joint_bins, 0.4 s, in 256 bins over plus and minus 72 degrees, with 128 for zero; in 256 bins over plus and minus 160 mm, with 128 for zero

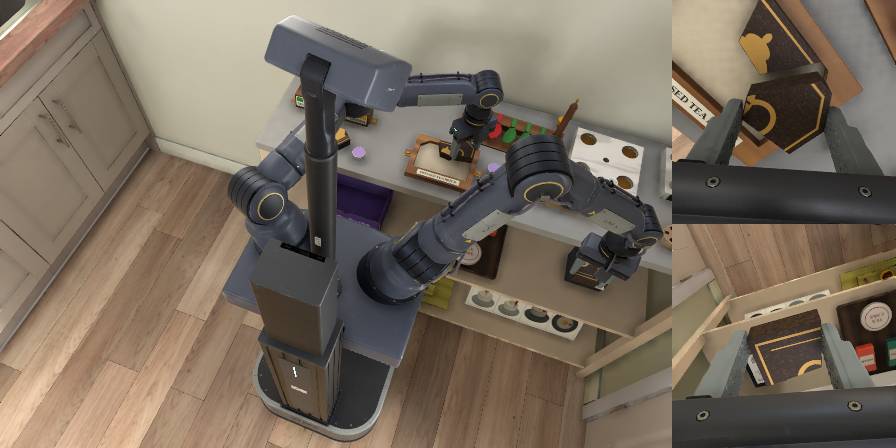R joints 19 7 -52 101 -2 55 -57, 194 -576 999, 0 -1 -100, 20 98 -1, 55. L joints -27 82 61 47 -71 94 -65, 470 -219 979, 0 0 -100, 72 -70 0, 63. Torso joints 537. Base. Camera -478 -198 2045, 48 18 -86, 36 -93 1

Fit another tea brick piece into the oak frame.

128 128 128 128 128 128 128 113 129 129 127 129 128 126 129 131 128 128 128 128
